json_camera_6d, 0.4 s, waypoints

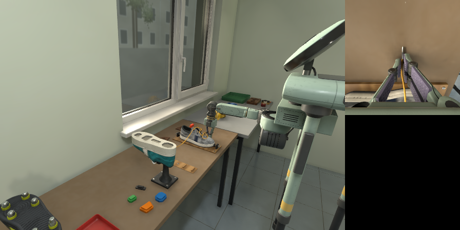R 280 168 1537, -4 94 33, 83 22 -51, 6. Base. Camera 1439, 3 -94 -33
{"arm": {"position": [0.280, 0.168, 1.537], "rotation": [0.555, -0.255, 0.792, 0.831, 0.216, -0.513], "gripper": 0.006}, "base": [0.000, 0.000, 0.000]}

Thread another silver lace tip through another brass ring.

{"arm": {"position": [0.280, 0.170, 1.538], "rotation": [0.554, -0.253, 0.793, 0.831, 0.218, -0.511], "gripper": 0.000}, "base": [0.000, 0.000, 0.000]}
